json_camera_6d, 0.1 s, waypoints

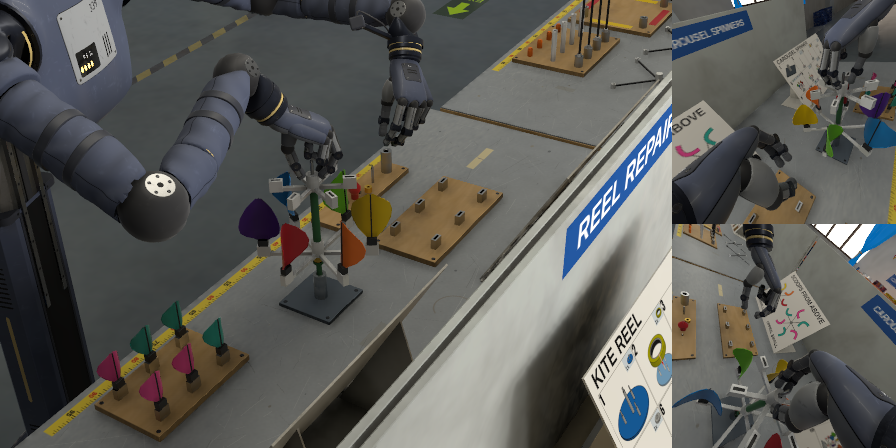R -40 -90 1715, 6 83 56, 98 -17 13, 18, tips 16 29 124, 24 62 125, 6 63 125, -10 43 56, -22 42 51. L 94 -163 1873, -29 86 43, -36 -51 78, 22, tips 15 -29 123, 24 -67 125, 7 -66 124, -10 -40 65, -21 -40 59. Base. Camera 1139, -5 -83 -55
{"right": {"position": [-0.040, -0.090, 1.715], "rotation": [-0.202, -0.537, 0.819, 0.977, -0.166, 0.132], "gripper": 0.018, "thumb": [0.016, 0.029, 0.124], "index": [0.024, 0.062, 0.125], "middle": [0.006, 0.063, 0.125], "ring": [-0.010, 0.043, 0.056], "little": [-0.022, 0.042, 0.051]}, "left": {"position": [0.094, -0.163, 1.873], "rotation": [-0.887, -0.078, -0.456, -0.356, -0.512, 0.781], "gripper": 0.022, "thumb": [0.015, -0.029, 0.123], "index": [0.024, -0.067, 0.125], "middle": [0.007, -0.066, 0.124], "ring": [-0.010, -0.040, 0.065], "little": [-0.021, -0.040, 0.059]}, "base": [0.000, 0.000, 0.000]}

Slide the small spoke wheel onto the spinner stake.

{"right": {"position": [-0.043, -0.107, 1.698], "rotation": [-0.202, -0.537, 0.819, 0.977, -0.167, 0.131], "gripper": 0.029, "thumb": [0.016, 0.024, 0.124], "index": [0.024, 0.070, 0.125], "middle": [0.006, 0.069, 0.125], "ring": [-0.010, 0.042, 0.058], "little": [-0.021, 0.041, 0.053]}, "left": {"position": [0.086, -0.157, 1.922], "rotation": [-0.878, 0.017, -0.479, -0.422, -0.500, 0.756], "gripper": 0.021, "thumb": [0.015, -0.030, 0.123], "index": [0.024, -0.067, 0.125], "middle": [0.007, -0.066, 0.124], "ring": [-0.010, -0.040, 0.065], "little": [-0.021, -0.040, 0.059]}, "base": [0.000, 0.000, 0.001]}
